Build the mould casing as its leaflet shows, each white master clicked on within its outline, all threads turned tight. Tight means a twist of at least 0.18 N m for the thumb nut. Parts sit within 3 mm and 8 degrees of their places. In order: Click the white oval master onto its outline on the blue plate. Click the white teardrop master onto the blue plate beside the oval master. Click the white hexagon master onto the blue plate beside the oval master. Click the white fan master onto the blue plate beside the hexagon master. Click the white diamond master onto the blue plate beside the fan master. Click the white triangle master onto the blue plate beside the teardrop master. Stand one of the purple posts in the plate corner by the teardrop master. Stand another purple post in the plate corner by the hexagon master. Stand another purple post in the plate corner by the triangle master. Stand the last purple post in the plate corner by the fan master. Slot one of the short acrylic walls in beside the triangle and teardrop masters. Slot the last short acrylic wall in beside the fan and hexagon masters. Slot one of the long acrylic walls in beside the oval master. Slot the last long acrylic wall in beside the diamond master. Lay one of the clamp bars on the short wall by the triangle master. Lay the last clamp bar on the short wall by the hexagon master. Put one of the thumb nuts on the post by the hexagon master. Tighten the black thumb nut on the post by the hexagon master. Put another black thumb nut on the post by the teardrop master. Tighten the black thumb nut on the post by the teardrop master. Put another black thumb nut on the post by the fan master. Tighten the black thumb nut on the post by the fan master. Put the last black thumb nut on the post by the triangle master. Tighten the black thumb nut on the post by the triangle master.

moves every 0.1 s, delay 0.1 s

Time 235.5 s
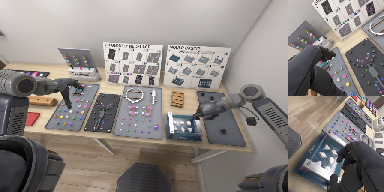C554 R577638313498600499400498504018t517524607i517570609m506544575r490540566l479540559e623590242 L417610328500600499492499400096t515512623i521394624m504394625r487393622l472396602e391607246

Rt499472513i506529510m497551544
Rt500474504i506520502m501556527l500499501
Rt498485499i505508499m503534507
Ri503503499m502517500
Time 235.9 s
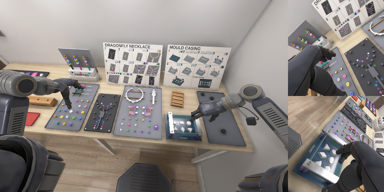C554 R577639313498600499400498504087t517495624i521603625m504589625r490540566l479539559e623590242 L417610328500600499492499400096t515512623i521394624m504394625r487393622l472396602e391607246

hold
Rt499499500
hold
R505501506500504500500t499513501i500489501m500492500
